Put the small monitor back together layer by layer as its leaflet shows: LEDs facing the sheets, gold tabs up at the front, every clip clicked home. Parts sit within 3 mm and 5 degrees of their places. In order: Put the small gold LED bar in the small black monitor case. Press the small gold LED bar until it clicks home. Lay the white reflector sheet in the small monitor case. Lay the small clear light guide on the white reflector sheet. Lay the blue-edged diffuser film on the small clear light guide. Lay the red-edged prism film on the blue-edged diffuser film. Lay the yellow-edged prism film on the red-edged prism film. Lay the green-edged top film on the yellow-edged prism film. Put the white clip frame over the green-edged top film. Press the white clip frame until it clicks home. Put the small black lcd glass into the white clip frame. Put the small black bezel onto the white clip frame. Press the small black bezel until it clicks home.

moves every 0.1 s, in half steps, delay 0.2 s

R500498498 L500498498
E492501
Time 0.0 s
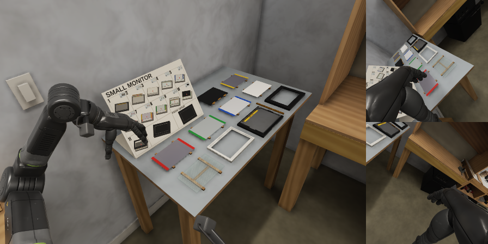C539 R531631286500600500584500555096t515488623i521606624m504606625r487607622l472604602e553594207 L448621370500600500416500446096t515512623i521394624m504394625r487393622l472396602e376629346

E471502
E441505
L500496496 E408508
E379511
E357513
E345513
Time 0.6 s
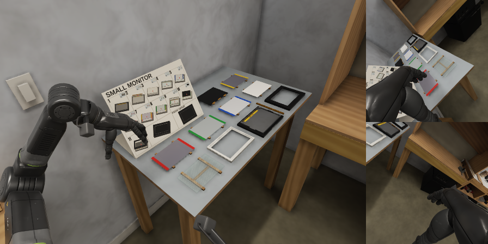C539 R531631286500600500584500555096t515488623i521606624m504606625r487607622l472604602e553594207 L448621370500600500416500445096t515512623i521394624m504394625r487393622l472396602e376629346

E343513
E351513
E370511
E398509
E433506
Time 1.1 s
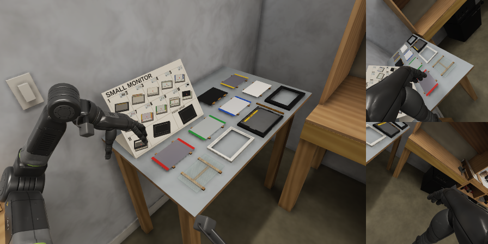C539 R531631286500600500584500555096t515488623i521606624m504606625r487607622l472604602e553594207 L448621370500600500416500446096t515512623i521394624m504394625r487393622l472396602e376629346

hold
hold
hold
hold
hold
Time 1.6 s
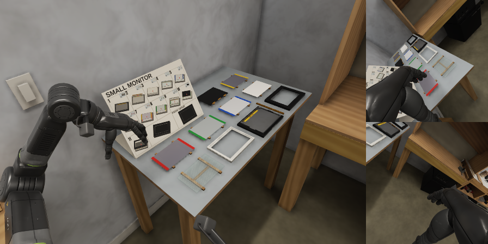C539 R531631286500600500584500555096t515488623i521606624m504606625r487607622l472604602e553594207 L448621370500600500416500446096t515512623i521394624m504394625r487393622l472396602e376629346

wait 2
B501499502
B503496506
B507492513
B511488519
B515484526
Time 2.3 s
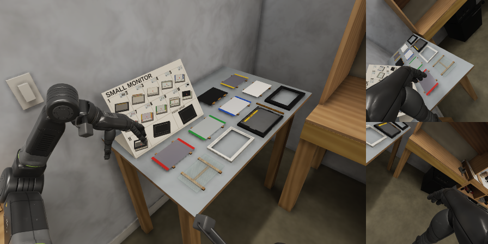C539 R531631287500600500583500556096t515488623i521606624m504606625r487607622l472604602e556594208 L447621370500600500417500444096t515512623i521394624m504394625r487393622l472396602e376629344

B518480532
B521476538
B525473544
B528470549
B531467555
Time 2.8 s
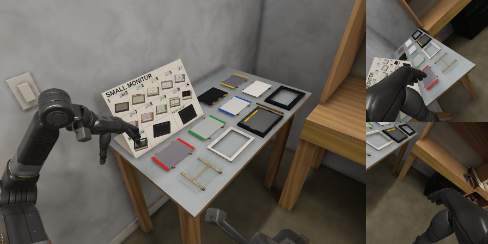C539 R537631294500600500575500566096t515488623i521606624m504606625r487607622l472604602e571594219 L443621366500600500425500434096t515512623i521394624m504394625r487393622l472396602e376629332

B534464559
B537461564
B539459568
B542456573
B545454577
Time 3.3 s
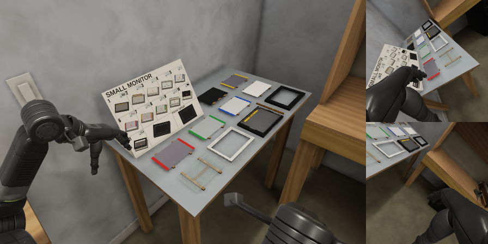C539 R546631311500600500557500582096t515488623i521606624m504606625r487607622l472604602e595594243 L438621357500600500443500418096t515512623i521394624m504394625r487393622l472396602e380629310

B547453579
B548452582
B549450584
B550449586
B552448588
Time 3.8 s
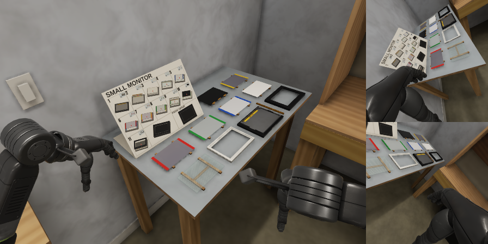C539 R551631331500600500533500594096t515488623i521606624m504606625r487607622l472604602e617594282 L434621347500600500467500406096t515512623i521394624m504394625r487393622l472396602e392629284

B552449587
B552448587
B552448588
B551448588
B551449586
